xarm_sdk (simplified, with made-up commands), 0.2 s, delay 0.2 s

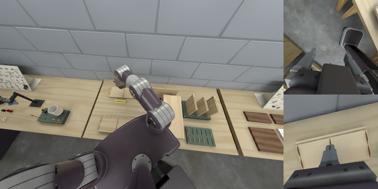R 597 -203 876, 24 -21 -95, -66 -75 0, 2. L 105 463 1079, 0 0 -100, 1 -100 0, 94. Base. Head -34 60. Camera -2 -36 1734, 41 -28 -87, -57 -82 0
right.set_servo_cartesian([596.5, -203.2, 876.5, -179.9, -18.6, -41.1])
right.set_gripper_position(22)
left.set_servo_cartesian([105.1, 463.5, 1078.9, -180.0, -0.1, 0.4])
left.set_gripper_position(850)
base.move(0.0, 0.0, 0.0)
head.move(-34.4, 60.1)

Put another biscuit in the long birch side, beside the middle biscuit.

right.set_servo_cartesian([608.0, -199.4, 834.0, -180.4, -19.9, -38.4])
right.set_gripper_position(0)
left.set_servo_cartesian([104.7, 463.4, 1078.9, -180.0, -0.1, 0.4])
